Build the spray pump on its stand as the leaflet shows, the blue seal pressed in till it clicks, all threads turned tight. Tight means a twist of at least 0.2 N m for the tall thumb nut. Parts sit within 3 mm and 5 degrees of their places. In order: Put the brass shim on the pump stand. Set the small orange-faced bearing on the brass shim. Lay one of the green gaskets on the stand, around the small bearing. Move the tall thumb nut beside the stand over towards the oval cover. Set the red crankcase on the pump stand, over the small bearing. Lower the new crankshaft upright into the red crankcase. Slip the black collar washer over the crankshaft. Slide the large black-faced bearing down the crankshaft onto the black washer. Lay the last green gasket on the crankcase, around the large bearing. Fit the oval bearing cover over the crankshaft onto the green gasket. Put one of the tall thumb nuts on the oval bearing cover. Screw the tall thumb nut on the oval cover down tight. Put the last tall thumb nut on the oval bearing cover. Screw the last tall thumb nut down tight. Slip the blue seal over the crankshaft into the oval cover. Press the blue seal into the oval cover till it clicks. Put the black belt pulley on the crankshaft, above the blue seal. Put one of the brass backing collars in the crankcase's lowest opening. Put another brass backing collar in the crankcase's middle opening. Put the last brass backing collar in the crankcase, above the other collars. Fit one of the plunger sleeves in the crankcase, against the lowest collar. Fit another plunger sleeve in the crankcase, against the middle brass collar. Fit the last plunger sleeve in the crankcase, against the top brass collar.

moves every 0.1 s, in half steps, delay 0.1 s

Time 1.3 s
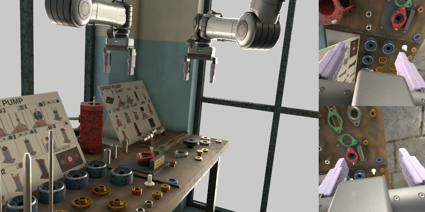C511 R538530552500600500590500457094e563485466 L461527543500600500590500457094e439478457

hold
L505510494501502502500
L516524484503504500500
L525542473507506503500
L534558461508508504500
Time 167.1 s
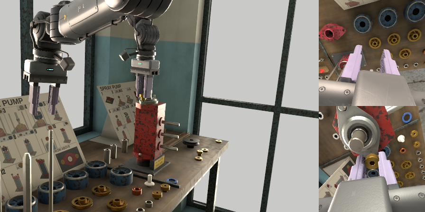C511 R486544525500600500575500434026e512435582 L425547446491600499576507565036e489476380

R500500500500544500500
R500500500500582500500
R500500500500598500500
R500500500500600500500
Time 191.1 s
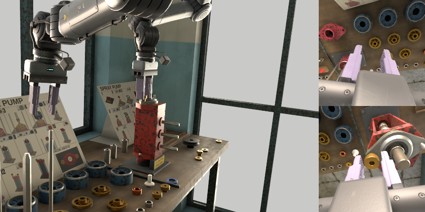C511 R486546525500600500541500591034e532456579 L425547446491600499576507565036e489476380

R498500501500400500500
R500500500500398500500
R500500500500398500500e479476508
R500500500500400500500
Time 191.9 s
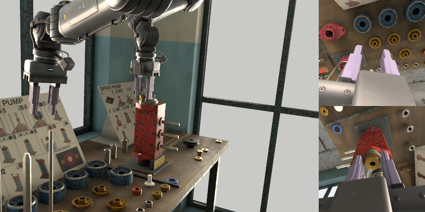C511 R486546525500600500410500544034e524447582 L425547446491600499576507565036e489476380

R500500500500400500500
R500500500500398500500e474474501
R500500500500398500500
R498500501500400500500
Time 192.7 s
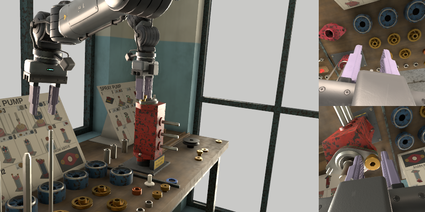C511 R486546525500600500454500411034e512436582 L425547446491600499576507565036e489476380

R500500500500400500500e504502502
R498498501500400500500
R500500500500400500500e504502502
R497500500500398500500
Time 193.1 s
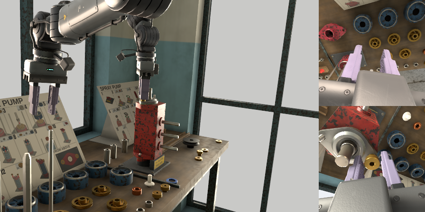C511 R486546525500600500538500407034e512436582 L425547446491600499576507565036e489476380

R502502499500422500500e500500500
R498500501500462500500
hold
hold
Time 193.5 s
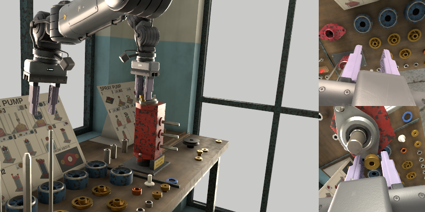C511 R486546525500600500575500434034e512435582 L425547446491600499576507565036e489476380

R500500500500502500466
hold
hold
hold
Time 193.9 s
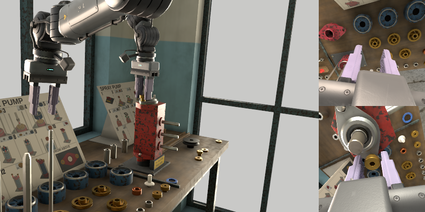C511 R486546525500600500575500433034e512436582 L425547446491600499576507565036e489476380

hold
hold
R502500499498522501500
R502500499498564501500
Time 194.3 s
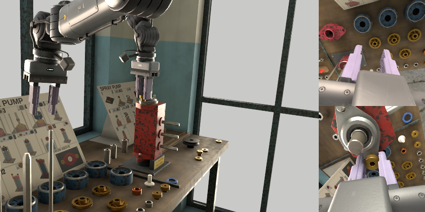C511 R486546525500600500573500432026e512436582 L425547446491600499576507565036e489476380

R500500500500592500500
R500500500500600500500
R500500500500600500500
R500500500500600500500
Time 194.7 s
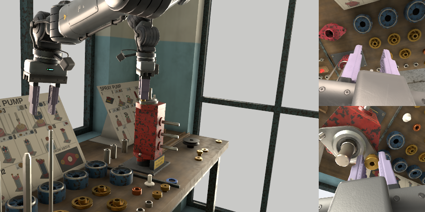C511 R486546525500600500514500401026e517440583 L425547446491600499576507565036e489476380

R500500500500602500500
R500500500500602500500
R500500500500602500500e519520496
R500500500500600500500
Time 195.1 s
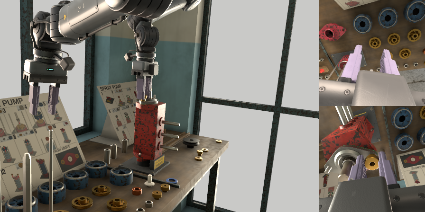C511 R486546525500600500440500420026e523446582 L425547446491600499576507565036e489476380

R500500500500600500500
R500500500500602500500
R500500500500602500500e519518496
R500500500500600500500
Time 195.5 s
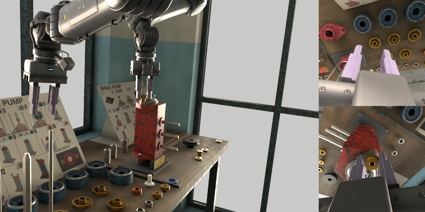C511 R486546524500600500401500484026e528451580 L425547446491600499576507565036e489476380

R500500500500600500500
R500500500500602500500e518516495
R500500500500602500500e509506499
R500500500500600500500e500498503
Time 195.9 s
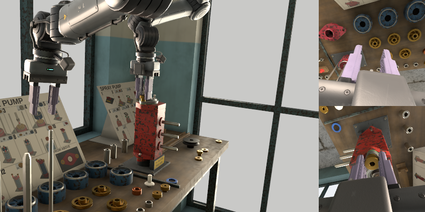C511 R486546525500600500418500557026e531455579 L425547446491600499576507565036e489476380

R500500500500602500500
R502500499498602501500e501498502
R502500499498602501500e500494503
R502500499499604498500
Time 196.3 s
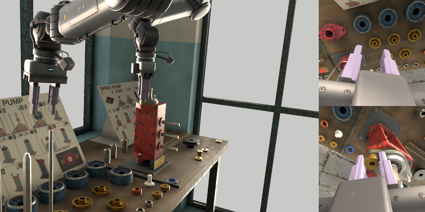C511 R486546525499600500490500599026e531455579 L425547447491600499576507565036e489476380

R502500499499604498500
R500500500500604500500
R500500500500580500500e511510495
R500502500500540500500
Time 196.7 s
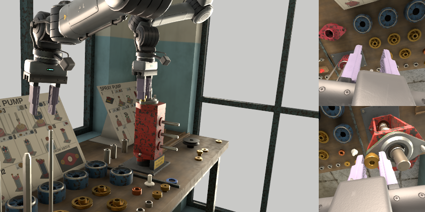C511 R487546524500600500557500582026e534458577 L425547446491600499576507565036e489476380

hold
hold
R498500501500500500510
hold
hold
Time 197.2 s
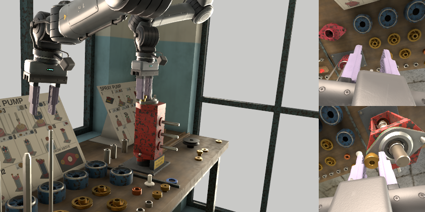C511 R486546524500600500561500579026e534458577 L425547446491600499576507565036e489476380

hold
R500498500
R502482499498496501500e494484512
R502464499498490501500e491474519
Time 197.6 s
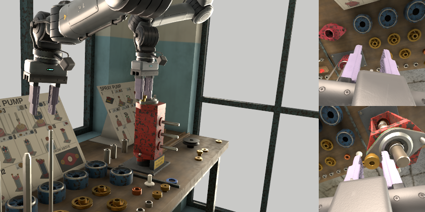C511 R486546525500600500561500579036e534458577 L425547446491600499576507565036e489476380

R504462502498474504500
R508466504495458506500
R517470507493446507500
R522470511493440510500
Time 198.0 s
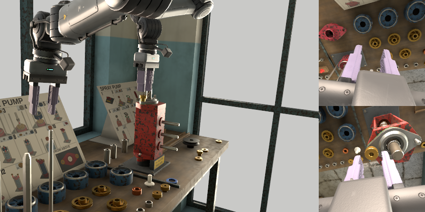C511 R487538525497600497544504590036e536453581 L425547446491600499576507565036e489476380

R526474513495438511500
R528478515496438512500
R529482516498438514500
R533486519499438513500e564464511
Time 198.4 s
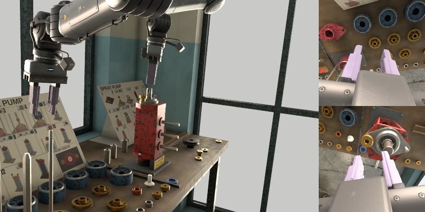C511 R493532528492599491499509600036e549446586 L425547446491600499576507565036e489476380

R533490519501438512500
R531490520502438513500
R535494522502438513500
R535498522502438513500
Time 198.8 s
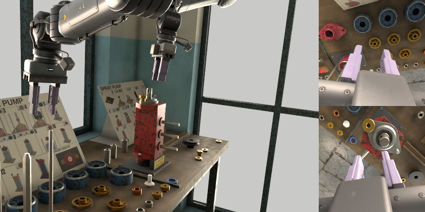C511 R501529532487598485448506585036e567437587 L425547446491600499576507565036e489476380

R533500523505438514500
R535502525506438515500
R536506526508438514500
R537508525506438513500
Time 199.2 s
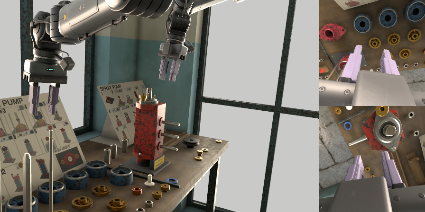C511 R507529537485597482418497557036e577432585 L425547446491600499576507565036e489476380

R535510525509438513500
R536514526509438513500
R536516526509438513500
R534518527509438513500
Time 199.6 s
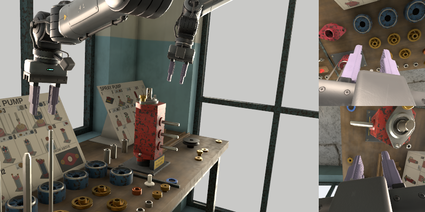C511 R515532543484597481402486513036e587428582 L425547446491600499576507565036e489476380

R535522529511438512500
R535524529512438511500
R534526527512440511500
R535530529512438511500e508488497
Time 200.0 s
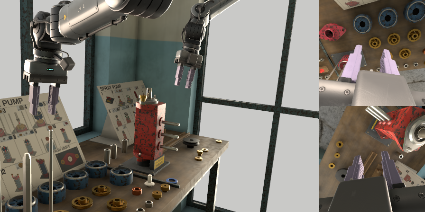C511 R524537550484597481411478460036e594424578 L425547446491600499576507565036e489476380

R535534529511438509500e503496498
R532536531511438509500e503502498
R532540529513438508500
R531542530515438507500
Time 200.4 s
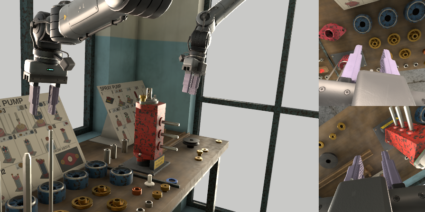C511 R532545556486597483441478422036e594424578 L425547446491600499576507565036e489476380

R532546529513438505500
R531550530513438505500
R530556528512438504500
R530560528512440504500
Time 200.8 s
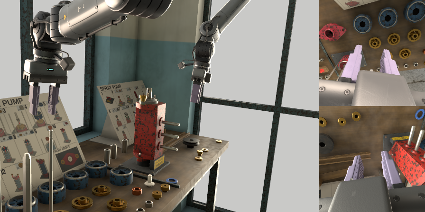C511 R538554562488598486478484404036e592426579 L425547446491600499576507565036e489476380

R527564528514438502500
R527570528513438501500
R523578525512438499500e451544510
R522584524512438496500
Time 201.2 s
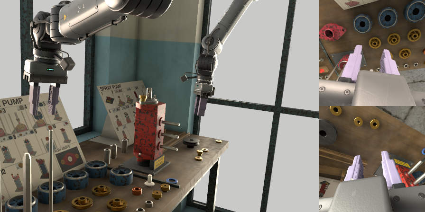C511 R545571569493599492531494405036e583436581 L425547446491600499576507565036e488476380

R518594522512440496500
R517602517511442495500
R511592512509454496500
R502570506507468495500
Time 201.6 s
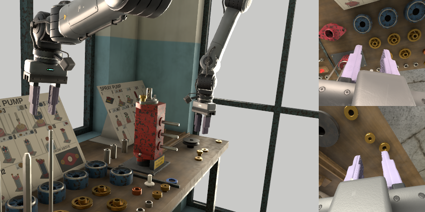C511 R549590573498600497566499425036e573448580 L425547446491600499576507565036e488476380

R502538503503484498500
R501512502
hold
hold
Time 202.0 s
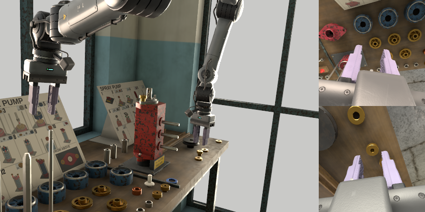C511 R549600574500600500576500435036e566456577 L425547446491600499576507565036e489476380

hold
hold
R502528499502500499500
R502554499
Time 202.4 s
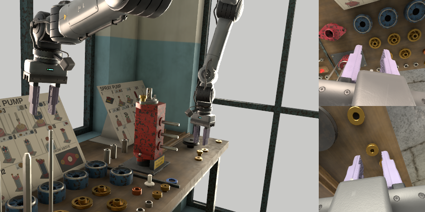C511 R549599574500600500576500435036e566456577 L425547446491600499576507565036e489476380

R499554496
R500536500
R501518502
hold
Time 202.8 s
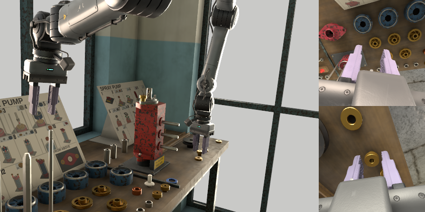C511 R549610573500600500576500435036e561465571 L425547446491600499576507565036e489476380

hold
R501500502500500500485
hold
hold
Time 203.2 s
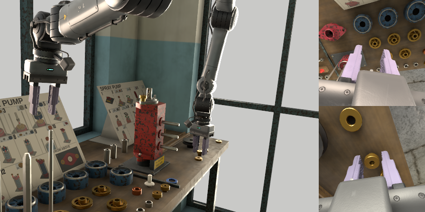C511 R549611574500600500576500435036e560466571 L425547446491600499576507565036e489476380

R499500498
hold
hold
hold
R500500500500500500493
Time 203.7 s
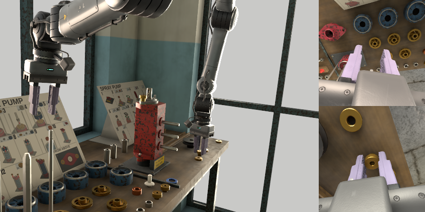C511 R549611574500600500576500435026e560466571 L425547446491600499576507565036e489476380

hold
R500500500500500500504
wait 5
R496460498
R493418493
R484396492
R471390476
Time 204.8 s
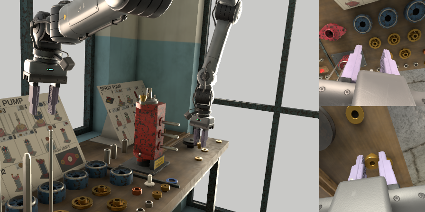C511 R547596572500600501576500435026e567453579 L425547447491600499576507565036e489476380

R459390466500498497500
R455392463502496496500
R448396461504492495500
R444400459506488491500
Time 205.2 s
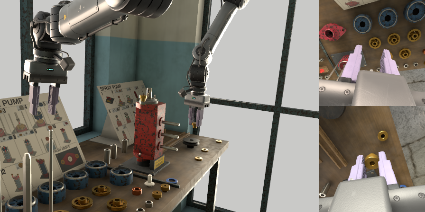C511 R539575565502600502577500437026e573442583 L425547446491600499576507565036e489476380

R440404459506486488500e466476521
R435406460505484489500e445484522
R430408459504480492500e427490522
R427412459503476493500e411496516
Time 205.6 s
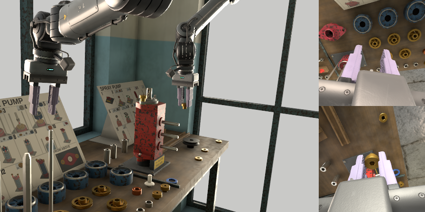C511 R523551555508599507585497448026e564435588 L425547447491600499576507565036e489476380

R420418459499472496500
R414424461494466499500
R414440468490464507500
R422458477488466511500
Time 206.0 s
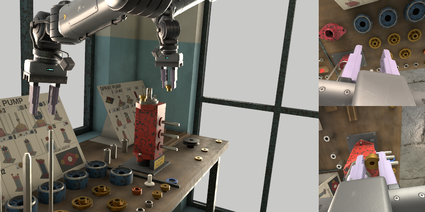C511 R505535547505600506595496470026e547432591 L425547446491600499576508565036e488476380

R445482488490476510500
R463502497495488506500
R484510499
R494510499498500501500
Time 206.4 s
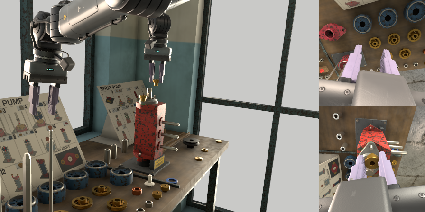C511 R496533545500600501598500482026e544432591 L425547446491600499576507565036e489476380

R500506500
hold
hold
R501522502
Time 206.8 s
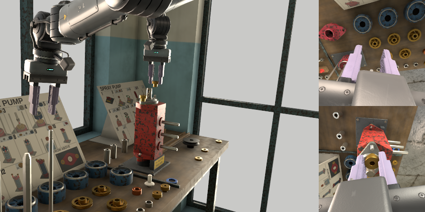C511 R496534545500600501598500482026e544432591 L425547446491600499576507565036e489476380

R501544502500502500500
R502540499
R500526500501502502500
R500520500
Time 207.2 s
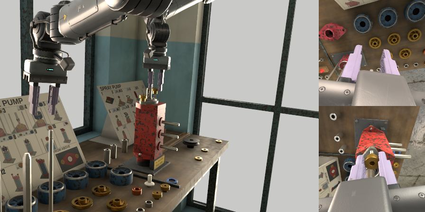C511 R496542545500600501598500481026e544436590 L425547446491600499576507565036e489476380

R500516500
R500508500
hold
hold
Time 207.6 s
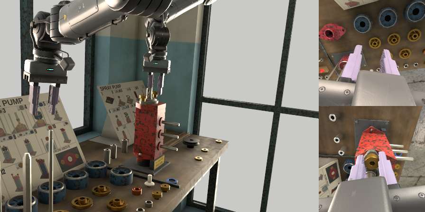C511 R496544545500600501598500480026e544438589 L425547446491600499576507565036e489476380

R500502500500500500490
hold
R500502500500508500500
R500502500498546501500
R500502500498586501500
R500502500500604500500e509512496
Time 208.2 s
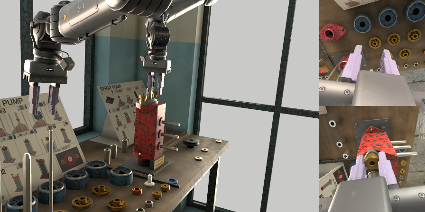C511 R496544545500600500591500458026e545438589 L425547446491600499576507565036e489476380

R500502500500608500500
R500502500500608500500
R500502500500608500500
R500502500501608502500
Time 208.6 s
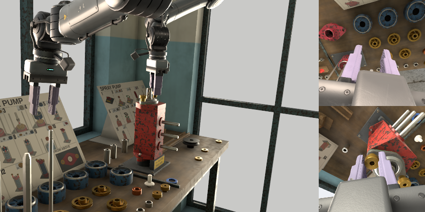C511 R497544545500600500523500403026e549442587 L425547446491600499576507565036e489476380

R498502501501610502500
R498502501500610500500
R498502501500608500500e508512494
R498502501501608502500
